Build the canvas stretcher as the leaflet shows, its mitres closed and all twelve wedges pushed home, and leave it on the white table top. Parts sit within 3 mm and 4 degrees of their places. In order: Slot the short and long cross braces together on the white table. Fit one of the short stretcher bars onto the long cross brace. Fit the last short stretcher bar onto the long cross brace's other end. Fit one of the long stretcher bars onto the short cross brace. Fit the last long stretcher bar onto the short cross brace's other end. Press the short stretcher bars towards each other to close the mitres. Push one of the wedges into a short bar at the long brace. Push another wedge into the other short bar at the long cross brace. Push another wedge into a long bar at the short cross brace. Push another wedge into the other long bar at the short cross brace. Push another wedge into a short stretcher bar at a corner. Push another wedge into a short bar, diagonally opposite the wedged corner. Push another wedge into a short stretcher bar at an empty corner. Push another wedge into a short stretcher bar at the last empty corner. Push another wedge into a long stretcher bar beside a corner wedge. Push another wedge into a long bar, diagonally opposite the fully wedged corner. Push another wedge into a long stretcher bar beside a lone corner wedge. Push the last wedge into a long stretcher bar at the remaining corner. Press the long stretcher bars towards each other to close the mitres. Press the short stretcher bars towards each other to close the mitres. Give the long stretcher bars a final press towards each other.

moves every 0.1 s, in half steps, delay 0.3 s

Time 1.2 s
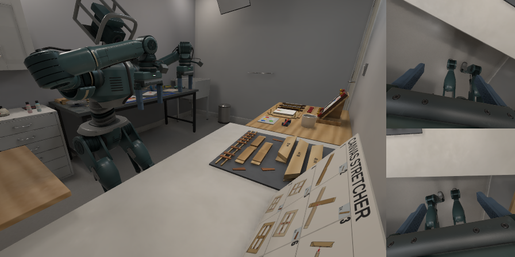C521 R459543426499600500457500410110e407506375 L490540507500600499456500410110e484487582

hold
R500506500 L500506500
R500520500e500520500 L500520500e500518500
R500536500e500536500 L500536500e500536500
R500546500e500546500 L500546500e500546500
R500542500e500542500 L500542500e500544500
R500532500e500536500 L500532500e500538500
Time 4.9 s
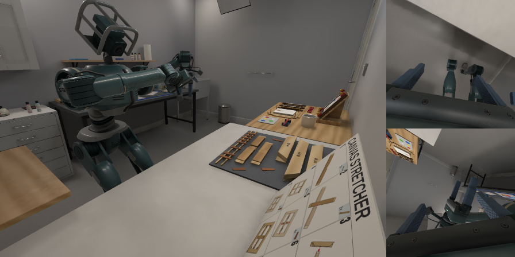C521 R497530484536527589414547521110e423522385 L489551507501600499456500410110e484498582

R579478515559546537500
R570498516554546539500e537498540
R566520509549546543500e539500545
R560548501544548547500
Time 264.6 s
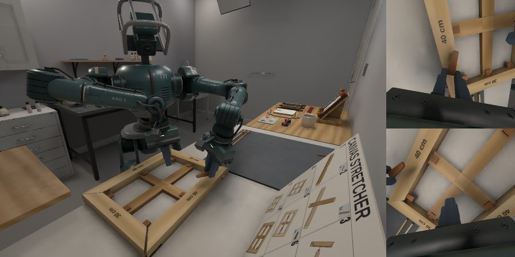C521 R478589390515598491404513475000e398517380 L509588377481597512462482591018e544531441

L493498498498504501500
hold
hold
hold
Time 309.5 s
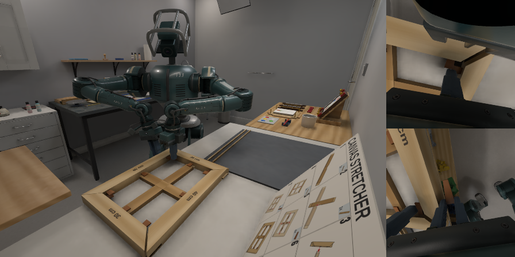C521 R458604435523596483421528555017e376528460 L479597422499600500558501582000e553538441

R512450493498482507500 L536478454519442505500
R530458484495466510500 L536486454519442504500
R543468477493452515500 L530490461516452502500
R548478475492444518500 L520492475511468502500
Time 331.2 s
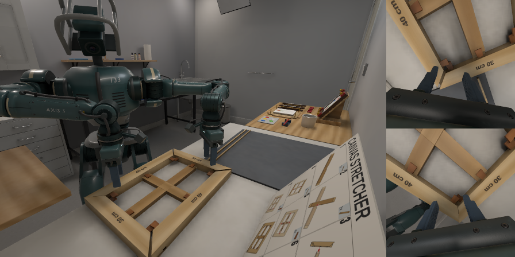C521 R442589368499600500529500404054e371521353 L515587400500600498470501595054e530533475

hold
hold
hold
hold
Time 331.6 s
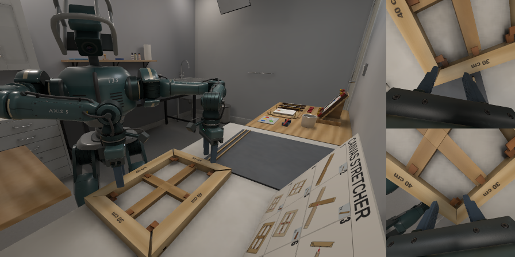C521 R443589368499600499531500405054e372521351 L516588402500600498468501595054e529533477

R500500483500492500500 L498502511500492500500
R499502464500482500500 L494504524500482500500
R500502434500466500500 L489506545500466500500
R501504412500454500500 L485508561500454500500
R499508397500446500500 L483510573500446500500
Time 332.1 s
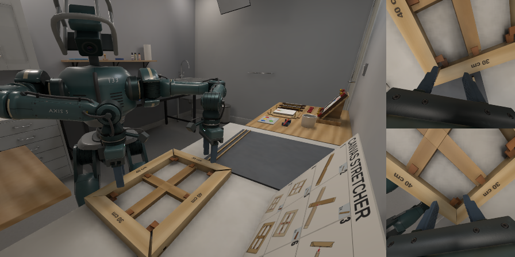C521 R443589366499600499534500406054e371522351 L515588403500600499464501593054e529533479

R499516396500446500500 L481514574500444500500
R499528408500452500500e509520501 L484522564500450500500
R500540427500462500500 L486532553502460499500
R501550457498476501500 L491542533500476500500
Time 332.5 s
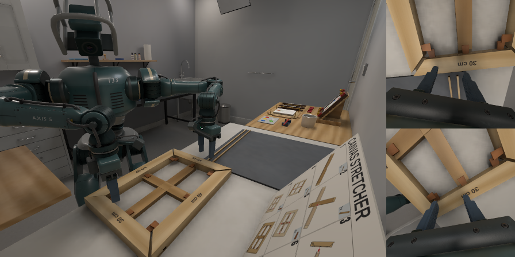C521 R443590348499600500563501422054e370526350 L512590416501600498436502576054e526532492

R500552478498488501500 L496546517500488500500
R502542495 L500536506
R502530499 L500524500
R500514500499500498500 L500512500
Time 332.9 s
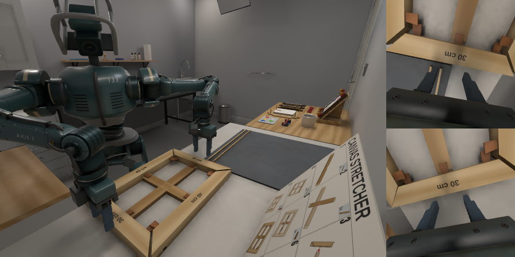C521 R443599335498600501579502439054e372532351 L510597425501600498419502558054e524531499

R500504500
L502500499
hold
hold
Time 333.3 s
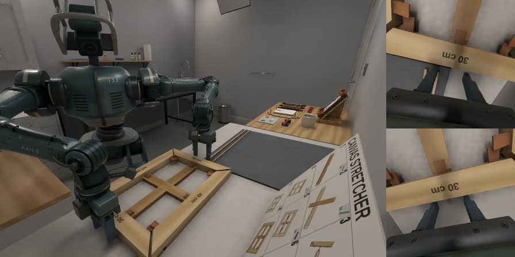C521 R443604335499600500580501440054e372534351 L510601425501600498418502558054e524531499

R501502504 L497502497
R502504506 L495504493
R505506507 L494508490
R505506507 L493510488501500502500
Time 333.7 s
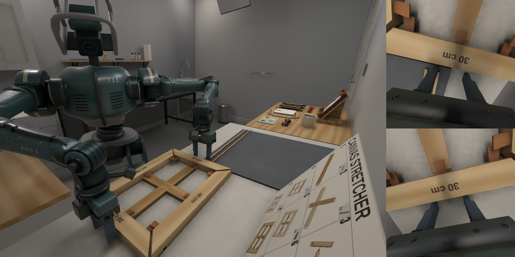C521 R443604335499600500580501440054e372534351 L510601425501600498418502558054e524531498

R505504507 L490510485
R507504508502500499500 L488510485500502504500
R507502508 L491510486
R508500510502500499500 L491502488
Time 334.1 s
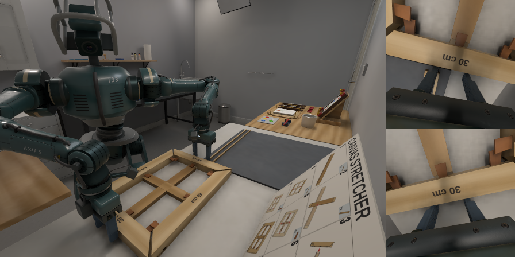C521 R444605336499600500580501440054e373535351 L509601424502600499418502557054e525532496

R508500510 L491500488498500501500
R508500510 L491498488496500501500
R509500512503500497500
hold
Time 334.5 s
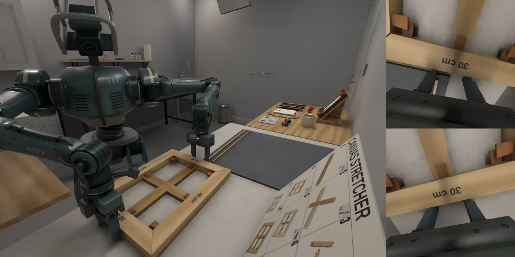C521 R445605337499600500580501440054e374535352 L507603422500600499418501558054e526533493

hold
R505500509 L495500491
R505498507502500499500 L496498495
R501494502 L499494498498498501500
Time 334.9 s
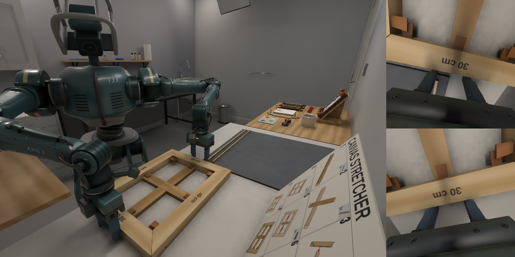C521 R445605337499600500580501440054e373535352 L507603421500600499419501558054e526533493

R499484498500502500500 L501484502
R497464497500504500500e494474496 L502464499500500500500
R494448502500506500500 L504448494500506500500
R496440523500518500500 L504444471500520500500e510496475
R496440546500532500500 L505446445500536500500e516494447
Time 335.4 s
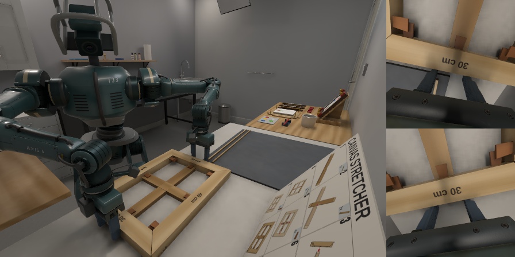C521 R445603337499600500580501440054e373533351 L507601422500600499419501558054e525533494

R498456574500548500500 L504460421500552500500e518500418
R497472593502560499500 L505476406500562500500e516506406
R498484601502566499500 L505490400500566500500e510506398
R497494604501568502500 L504498398500568500500
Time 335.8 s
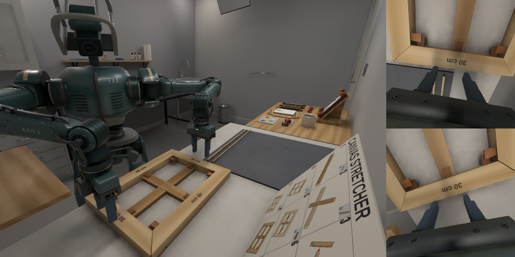C521 R444591343499600500569501428054e370525351 L508589414500600499431501572054e528532485

R497500604501568502500 L506500397499568498500
R496500607502570499500 L506500397499568498500
R496500607502570499500 L505500400499568498500
R498502606503570501500e534484515 L506502397499568498500
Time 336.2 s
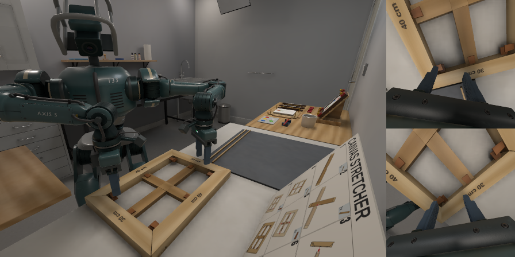C521 R443588367498600500523500403054e372521351 L509587390500600499478501598054e529534464

R498508606503570501500 L506510397498568501500
R496518602500568500500 L507520401498566501500
R498532589500558500500 L506534414497558499500
R499542571502546499500 L506544431499548498500e466510440
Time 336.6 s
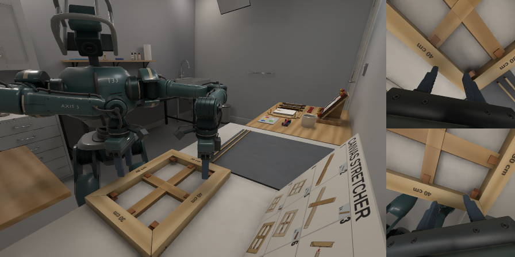C521 R443589386499600500480500402054e378518354 L510587372500600499520501598054e524535444

R497552544503530501500 L505554457499530498500
R498554522502516499500 L502556478499514498500
R500544506 L502548495
R501528502500502500500 L501530497
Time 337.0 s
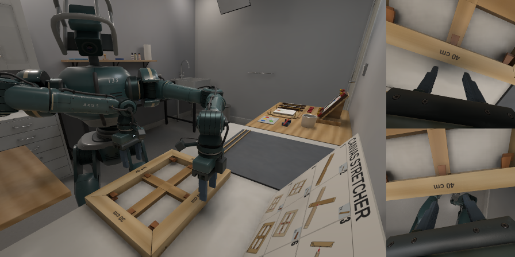C521 R442597404499600500444499417054e387521358 L511595355500600499557501582054e517537430

R502514499 L503514501
hold
hold
L500500500
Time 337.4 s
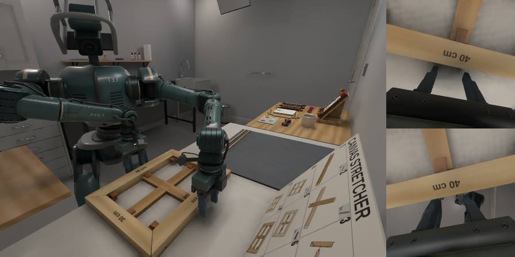C521 R442604405499600500441500419054e388525359 L511602354500600499559501581054e516541429

hold
hold
hold
R500498500
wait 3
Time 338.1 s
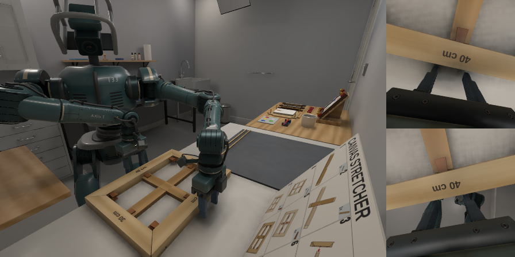C521 R442604405499600500441500419054e388525359 L511603354500600499559501581054e516541429

R500502496 L494502502
R503504492 L491504505
R507506491 L488506507
R507506491 L486506508499502503500
R508504493 L488504507
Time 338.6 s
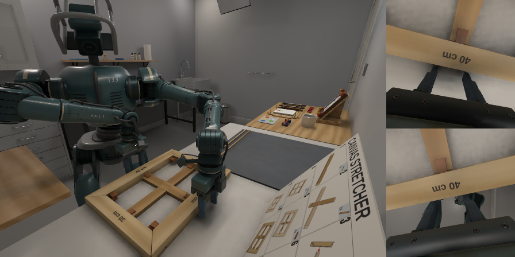C521 R442604404499600500441500419054e388525359 L510603354500600499559501581054e517541430

R506502493497500499500 L491502505501500502500
R505500496 L494502502503500501500
R507500495 L493502503
R508498493499500498500 L491502504
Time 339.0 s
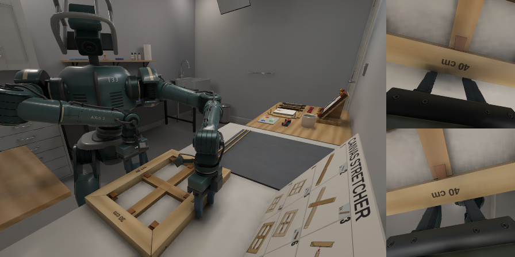C521 R444605402499600500442499419054e388526359 L508604355499600498559502581054e517541431

R510498492499500496500 L489502504503500503500
hold
hold
R508498493 L491502504
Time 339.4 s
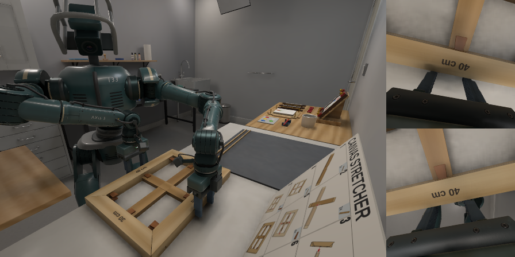C521 R444605402499600500442499419054e388526359 L508604355500600499559501581054e517541431

R505498496 L494502502501500502500
R502492499499500498500 L498496501
R498484501500500500500 L501488497
R494466502e493474498 L505470496500500500500
R488448502 L508454499
R471436496 L514440510e511470513
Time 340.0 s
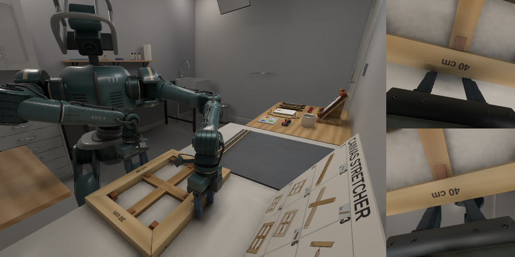C521 R444604402499600500442499419054e388525359 L508603355499600499559501581054e517541430

R451434491 L523434521e517462521
R429438482 L536434538
R412442478 L548438552
R408446477e405462474 L554440558
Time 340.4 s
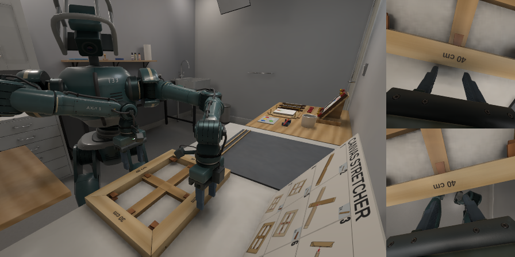C521 R439593402499600499442499419054e382518356 L511593356500600499559501581054e519536433

R412452478e408464484 L553446555
R432464483 L542460542
R453478488 L528474528
R476488494 L514486514
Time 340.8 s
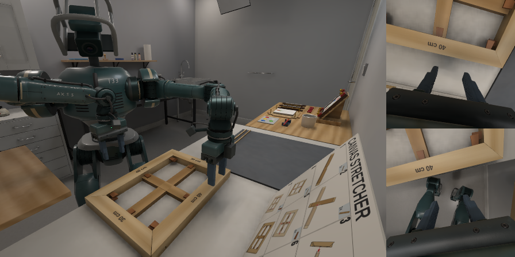C521 R422581398500600500441500419054e363510351 L520580367500600499559501581054e525530444

R493496498
hold
hold
hold
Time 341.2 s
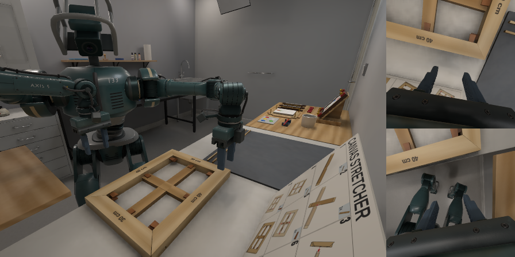C521 R414577396499600500441500419054e355508351 L525575372500600499559501581054e526529448

hold
hold
hold
hold
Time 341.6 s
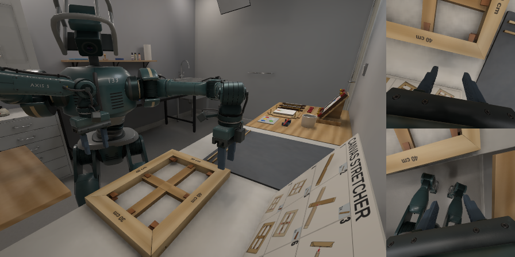C521 R414577396499600500441499419054e356508351 L525576372500600499559501581054e526529447

hold
hold
hold
hold
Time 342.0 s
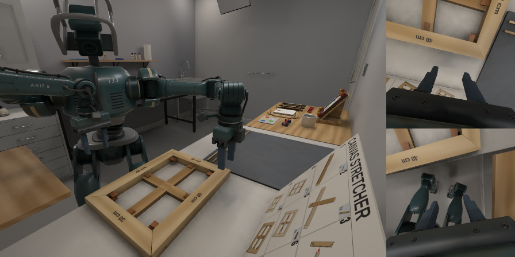C521 R414577396499600500441499419054e356508351 L525576372500600499559501581054e526529447

hold
hold
hold
hold
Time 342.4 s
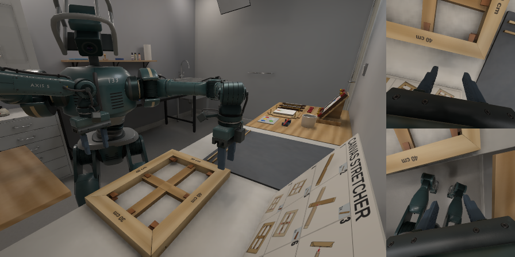C521 R414577396499600500441499419054e356508351 L525576372500600499559501581054e526529447

done
